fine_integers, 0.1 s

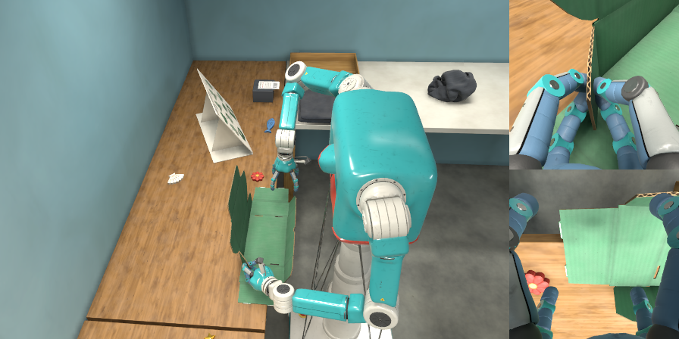R 276 -254 918, 0 0 -100, 71 70 0, 115, tips 0 -64 124, 64 0 124, 0 64 123, -64 0 123. L 391 131 866, 60 -73 -31, -41 -62 67, 0, tips 0 5 121, 9 0 122, 0 -8 122, -7 0 123. Base. Camera 249 984 2102, 9 -74 -67, -100 -8 -4
27611,-25410,91794,12164,28934,-12,11531,0,-6444,12352,6424,0,12360,0,6428,12328,-6378,0,12343,39056,13134,86636,20163,-1061,9879,0,0,529,12119,900,0,12170,0,-792,12156,-730,0,12314,0,0,0

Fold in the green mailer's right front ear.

27648,-25393,91794,12168,28935,-20,11467,0,-6431,12356,6430,0,12363,0,6439,12343,-6369,0,12351,39065,13170,86219,20352,-1195,9907,0,0,-1470,10619,-2330,0,9374,-100,2220,9552,2869,0,8514,-2,2,-3
